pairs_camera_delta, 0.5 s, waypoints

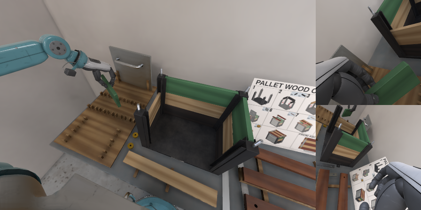R 573 122 189, 0 66 75, -49 -65 57, 19, tips 17 23 106, 17 71 107, 6 44 74. L -234 -98 552, 0 65 76, -78 47 -40, 9, tips 15 -35 125, 25 -58 126, 6 -59 125. Base. Head 20 49. Camera 562, 0 -66 -75

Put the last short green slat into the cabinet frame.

R: position x=+0 y=+1 z=+0 grip=+1 thumb thumb_x=+0 thumb_y=+0 thumb_z=+0 index index_x=+0 index_y=+0 index_z=+0 middle middle_x=+0 middle_y=+0 middle_z=+0 | L: position x=+102 y=-53 z=-134 rotation rx=-0.3 ry=+21.3 rz=+24.7 grip=-9 thumb thumb_x=+2 thumb_y=-19 thumb_z=-7 index index_x=-2 index_y=+11 index_z=-4 middle middle_x=+0 middle_y=+9 middle_z=-4 | base forward=+0 left=+0 turn_left=+0.0 | head pan=-0.1 tilt=+0.0
